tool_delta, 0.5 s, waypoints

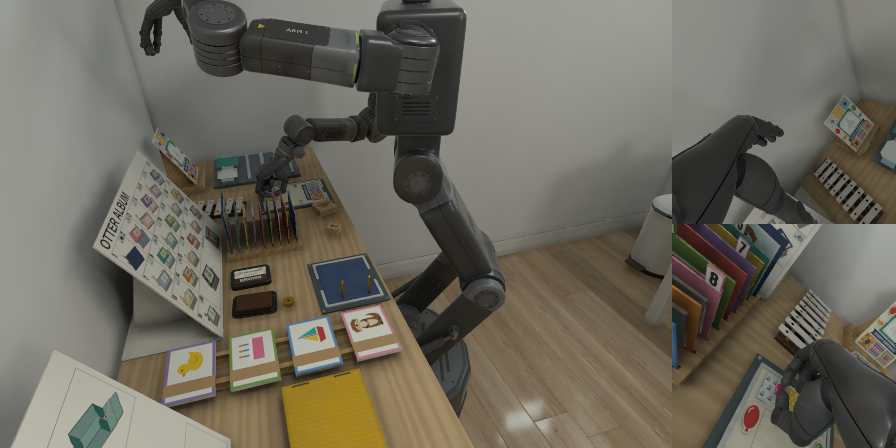R -223 591 1087, 1 100 0, -97 1 -24, 1, tips 18 34 106, 19 57 108, 6 44 67, -10 41 60, -22 41 54. L -396 151 1053, 0 100 5, 98 1 -19, 96, tips 15 12 123, 21 -106 124, 4 -106 125, -13 -107 122, -28 -104 102. Base. Camera 1419, -3 54 84, 100 5 0

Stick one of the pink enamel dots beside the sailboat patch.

R504502503500500500499t500502499i500497498m500500500r500500500l500500500 L500500500 B500500500
